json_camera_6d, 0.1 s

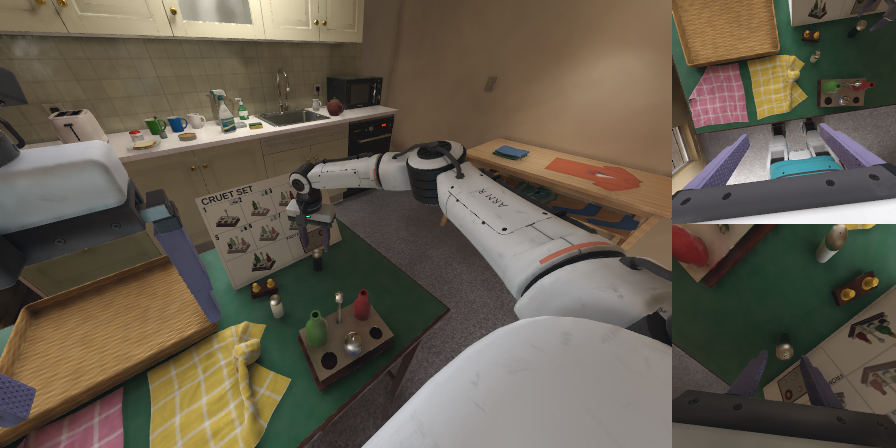R -63 69 731, 4 70 71, -96 -17 22, 60. L -187 110 200, 0 80 60, 81 -35 46, 128. Base. Head -35 37. Camera 605, 0 -80 -60
{"right": {"position": [-0.063, 0.069, 0.731], "rotation": [-0.276, 0.692, -0.667, -0.960, -0.167, 0.223], "gripper": 0.060}, "left": {"position": [-0.187, 0.110, 0.200], "rotation": [-0.580, -0.492, 0.649, 0.815, -0.350, 0.462], "gripper": 0.128}, "base": [0.000, 0.000, 0.000], "head": [-0.618, 0.648]}

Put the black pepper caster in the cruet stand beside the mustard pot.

{"right": {"position": [-0.063, 0.083, 0.742], "rotation": [-0.275, 0.692, -0.667, -0.960, -0.167, 0.223], "gripper": 0.052}, "left": {"position": [-0.187, 0.110, 0.200], "rotation": [-0.580, -0.492, 0.649, 0.815, -0.350, 0.462], "gripper": 0.128}, "base": [0.000, 0.000, 0.000], "head": [-0.618, 0.648]}
